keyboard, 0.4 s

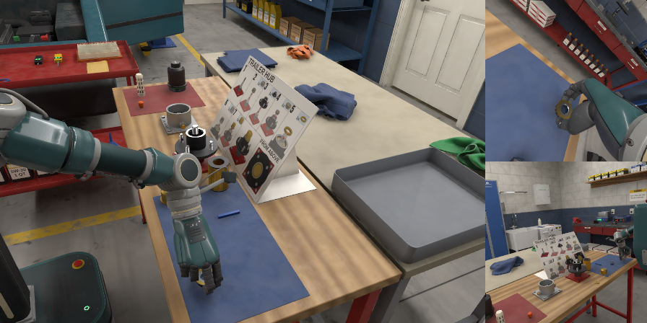R -54 603 458, 0 100 1, 42 1 -91, 35, tips 15 22 124, 24 71 125, 6 72 125, -9 40 60, -20 39 55. Base. Camera 633, 2 57 82, 100 -4 0

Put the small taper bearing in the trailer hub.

> a10 r41 w64 q10 x15 middle 0 1 0 ring 0 1 -2 little -1 1 -2
